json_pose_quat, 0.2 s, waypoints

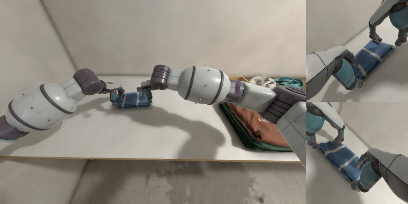R 763 37 68, 7 3 -100, 92 38 8, 55, tips 21 20 153, 29 96 154, 6 96 155. L 745 215 65, 7 -2 -100, -98 19 -8, 56, tips 21 -20 153, 30 -96 155, 6 -97 154. Base. Head 0 42. Camera 245 0 504, 74 0 -67, 0 -100 0
{"right": {"position": [0.763, 0.037, 0.068], "rotation": [0.022, 0.556, 0.831, 0.031], "gripper": 0.055, "thumb": [0.021, 0.020, 0.153], "index": [0.029, 0.096, 0.154], "middle": [0.006, 0.096, 0.155]}, "left": {"position": [0.745, 0.215, 0.065], "rotation": [0.020, -0.636, 0.771, -0.033], "gripper": 0.056, "thumb": [0.021, -0.020, 0.153], "index": [0.030, -0.096, 0.155], "middle": [0.006, -0.097, 0.154]}, "base": [0.000, 0.000, 0.000], "head": [0.000, 0.732]}

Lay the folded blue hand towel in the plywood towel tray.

{"right": {"position": [0.765, 0.041, 0.045], "rotation": [0.021, 0.552, 0.833, 0.035], "gripper": 0.056}, "left": {"position": [0.745, 0.212, 0.043], "rotation": [0.022, -0.635, 0.771, -0.035], "gripper": 0.057, "thumb": [0.021, -0.019, 0.153], "index": [0.030, -0.097, 0.154], "middle": [0.006, -0.096, 0.154]}, "head": [0.002, 0.732]}
